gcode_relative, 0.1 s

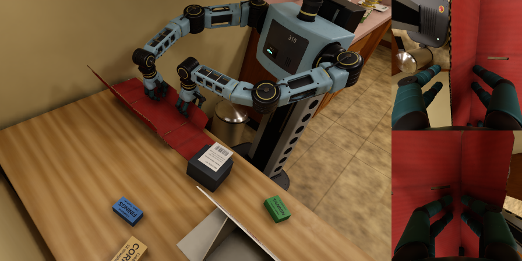R 524 -256 805, -33 -9 -94, -91 -22 34, 13, tips 19 -15 131, 19 15 131, -19 15 131, -19 -15 131. L 435 -110 807, -17 -5 -98, 96 24 -17, 56, tips 18 36 131, 19 -36 131, -19 -36 131, -19 36 131. Base. Camera 912 633 1541, -41 -58 -70, -87 48 11

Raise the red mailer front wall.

T1 G91 G1 X-10.0 Y-3.9 Z-0.4 A0.3 B0.1 C0.2 S13.6
T2 G91 G1 X-10.7 Y-4.2 Z-0.4 A-0.2 B0.0 C0.2 S55.7
